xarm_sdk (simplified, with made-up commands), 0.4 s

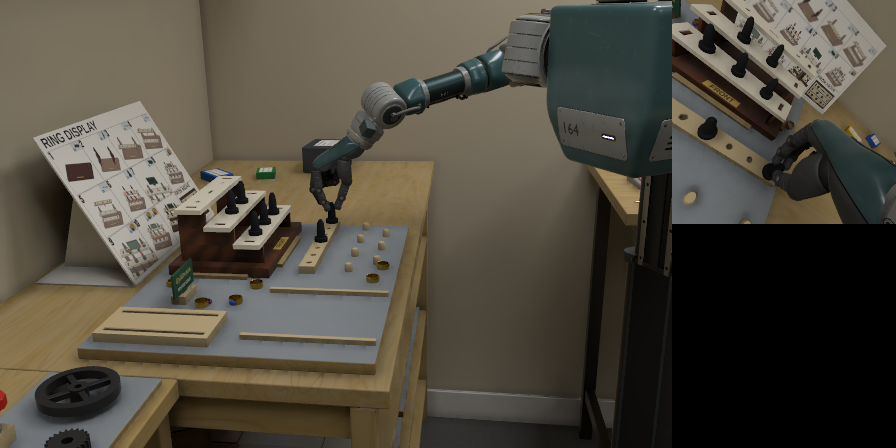R 286 -516 72, 0 -1 -100, 86 -52 1, 5, tips 15 37 124, 24 56 126, 6 57 125, -10 41 63, -21 40 58. Base. Camera 782 802 478, -34 -89 -30, -93 37 -4
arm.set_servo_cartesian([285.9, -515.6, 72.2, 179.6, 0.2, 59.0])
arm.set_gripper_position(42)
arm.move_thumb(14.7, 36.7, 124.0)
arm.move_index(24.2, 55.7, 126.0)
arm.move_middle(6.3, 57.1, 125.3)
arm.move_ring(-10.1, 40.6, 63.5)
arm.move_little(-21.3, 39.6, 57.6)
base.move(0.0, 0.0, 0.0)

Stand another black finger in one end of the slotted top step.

arm.set_servo_cartesian([311.3, -520.1, 126.0, 179.6, 0.2, 59.0])
arm.set_gripper_position(0)
arm.move_thumb(15.7, 45.0, 121.6)
arm.move_index(23.0, 49.7, 124.0)
arm.move_middle(6.3, 53.1, 123.3)
arm.move_ring(-10.1, 40.6, 59.0)
arm.move_little(-21.2, 40.4, 54.0)
base.move(0.0, 0.1, 0.0)
